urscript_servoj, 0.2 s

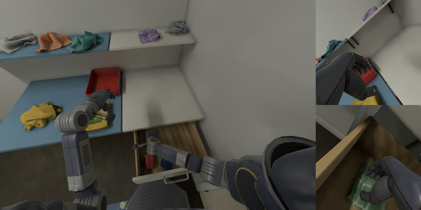R joints 10 16 -68 57 -26 -45 75, 442 -15 594, 2 0 -100, 100 0 2, 41, tips 15 19 124, 21 75 125, 4 75 125, -13 76 122, -28 77 110. L joints 6 11 -5 118 16 -68 -13, 520 147 974, 41 -10 -91, -87 24 -42, 42, tips 15 -18 124, 21 -75 125, 4 -75 125, -13 -75 122, -27 -77 110. Torso joints 586. Base. Head -10 52. Camera 106 -22 1441, 61 -10 -79, -17 -98 -1
servoj([0.1784, 0.2735, -1.1906, 0.9885, -0.4465, -0.7862, 1.3087]) # right
rq_move(146) # right
set_thumb([0.015, 0.019, 0.124]) # right
set_index([0.021, 0.075, 0.125]) # right
set_middle([0.004, 0.075, 0.125]) # right
set_ring([-0.013, 0.076, 0.122]) # right
set_little([-0.028, 0.077, 0.110]) # right
servoj([0.1058, 0.1915, -0.0880, 2.0583, 0.2787, -1.1890, -0.2280]) # left
rq_move(144) # left
set_thumb([0.015, -0.018, 0.124]) # left
set_index([0.021, -0.075, 0.125]) # left
set_middle([0.004, -0.075, 0.125]) # left
set_ring([-0.013, -0.075, 0.122]) # left
set_little([-0.027, -0.077, 0.110]) # left
set_torso([0.586])
set_base([0.000, 0.000, 0.0000])
set_head([-0.1741, 0.9064])

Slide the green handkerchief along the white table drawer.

servoj([0.0575, 0.3215, -1.1728, 0.9392, -0.4187, -0.8124, 1.3884]) # right
rq_move(145) # right
set_thumb([0.016, 0.019, 0.124]) # right
set_middle([0.003, 0.076, 0.125]) # right
set_little([-0.028, 0.078, 0.110]) # right
set_ring([-0.012, -0.075, 0.122]) # left
set_base([0.000, 0.000, 0.0001])
